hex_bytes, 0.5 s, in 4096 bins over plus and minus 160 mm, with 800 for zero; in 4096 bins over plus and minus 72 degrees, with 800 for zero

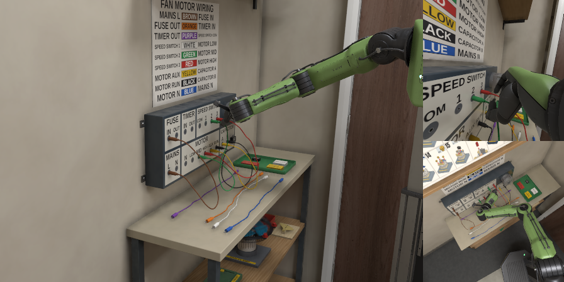R 58 354 1671, -37 70 61, 35 -50 79, 11, tips 17 28 107, 18 66 108, 6 44 74, -10 40 66. Base. Camera 647, 1 25 97, 100 -2 0

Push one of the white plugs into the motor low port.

75D70D61188097667FE13800800800800800800800800800800800800800800800
